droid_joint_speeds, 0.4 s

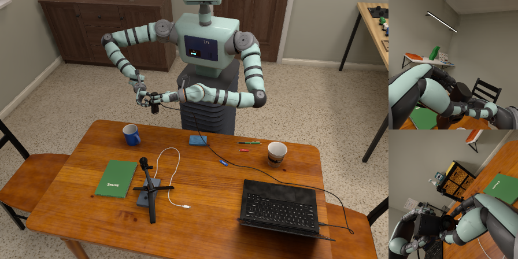R joints 64 75 -80 123 126 29 47, 493 -106 298, 20 98 9, 93 -16 -34, 19, tips 13 18 104, 13 63 105, 5 37 59. L joints 56 38 -49 108 50 -27 94, 494 -77 332, -11 -93 -34, -95 20 -25, 29, tips 12 -16 104, 18 -57 105, 3 -58 105. Torso joints 264. Base. Camera 1402 538 1151, -65 -30 -69, -39 92 -4

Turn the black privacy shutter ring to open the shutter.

[-0.03, -0.01, 0.02, -0.01, -0.05, 0.01, 0.01, 0.95, 0.000, 0.000, 0.000, 0.000, 0.000, 0.000, 0.000, 0.000, -0.007, 0.00, 0.00, 0.00, 0.00, 0.00, 0.00, 0.00, 0.82, 0.000, 0.000, 0.000, 0.000, 0.000, 0.000, 0.000, 0.000, 0.000, 0.000, 0.000, 0.000, 0.000]
